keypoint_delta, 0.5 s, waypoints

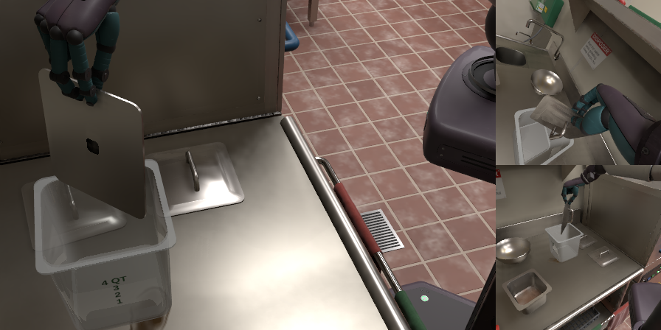R -189 415 587, -9 98 -17, -49 -19 -85, 1, tips 15 38 124, 24 53 126, 5 53 125, -10 43 56, -22 42 51. Camera 784, 0 68 74, 100 0 0

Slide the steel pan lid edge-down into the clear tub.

R499499501497500493501501501t502519492i498490496m500491495r500499500l500500500
